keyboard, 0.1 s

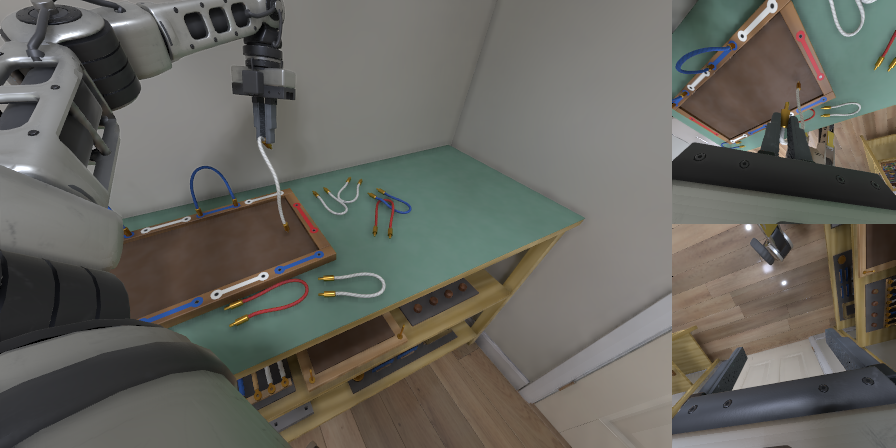R 387 246 -40, 0 100 0, -34 0 94, 110. L -146 208 510, -9 96 -26, 94 0 -33, 11. Base. Head 35 41. Camera 1300, 0 66 75, 100 0 0

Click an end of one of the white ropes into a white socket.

L> x11 B 0 0 0.3
